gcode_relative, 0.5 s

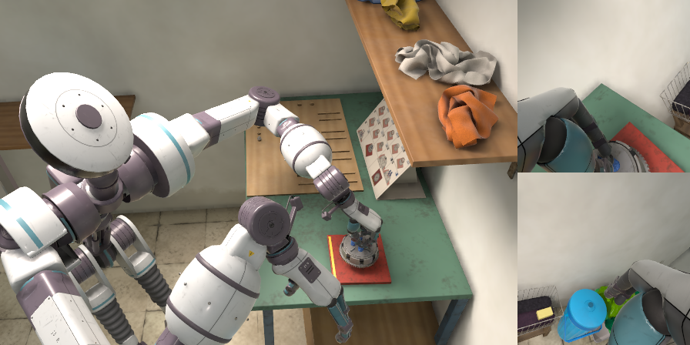R 687 100 458, 0 1 -100, 100 0 0, 119, tips 21 -14 152, 30 130 154, 6 130 155. L 557 549 128, 0 0 -100, -89 -45 0, 0, tips 19 -46 153, 26 -70 155, 9 -55 88. Base. Camera 959 -335 1351, -50 52 -69, 75 66 -4

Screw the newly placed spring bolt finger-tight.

T2 M100 (thumb) -5.1 1.9 2.1
T2 M100 (index) 3.9 -2.3 2.6
